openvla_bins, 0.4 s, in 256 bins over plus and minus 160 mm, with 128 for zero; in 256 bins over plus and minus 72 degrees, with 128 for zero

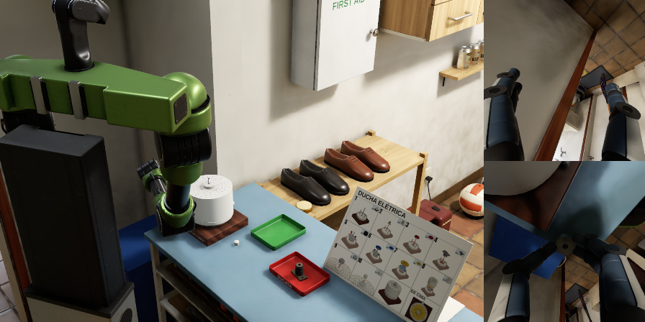R -283 201 2117, 7 88 48, -23 48 -85, 22, tips 0 -20 145, 12 19 146, -12 19 147. L -836 -44 2183, -20 56 81, -37 72 -59, 126, tips 0 75 145, 12 -74 147, -12 -74 147. Base. Camera 2129, -2 -87 -49

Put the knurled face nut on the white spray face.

128 118 123 128 128 128 14 128 128 128 128 128 128 128 128 128 128 128 128 128 128 128 255 128 128 128 128 128 128 128 128 128 128 128 128
